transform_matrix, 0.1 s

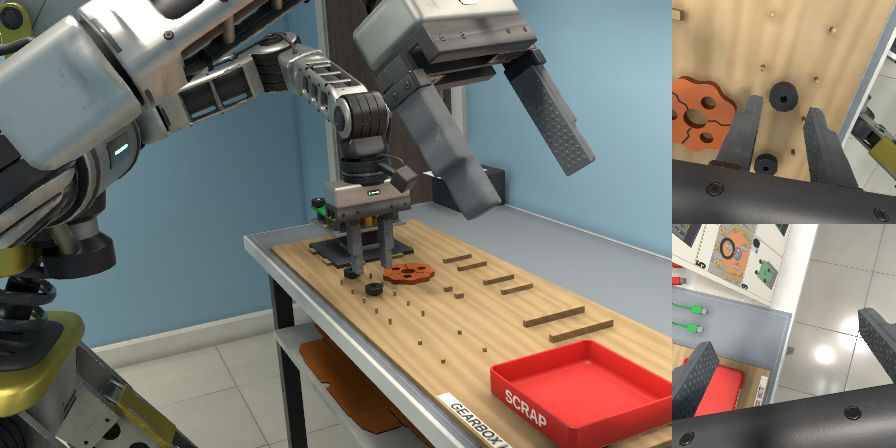R 470 -513 289, 37 -41 -83, -74 -67 0, 110. L 432 14 59, 0 0 -100, -96 -28 0, 34. Base. Camera 328 -906 378, 6 96 -27, 99 -8 -8
right matrix: 0.558 -0.742 0.372 0.470 -0.617 -0.670 -0.412 -0.513 0.555 0.000 -0.832 0.289; gripper: 0.110
left matrix: 0.282 -0.959 0.001 0.432 -0.959 -0.282 0.001 0.014 0.000 -0.001 -1.000 0.059; gripper: 0.034
base: 0.000 0.000 0.000

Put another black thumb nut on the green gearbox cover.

right matrix: 0.560 -0.741 0.371 0.470 -0.617 -0.672 -0.410 -0.514 0.552 0.001 -0.834 0.289
left matrix: 0.282 -0.959 0.001 0.432 -0.959 -0.282 0.001 0.014 -0.001 -0.002 -1.000 0.037
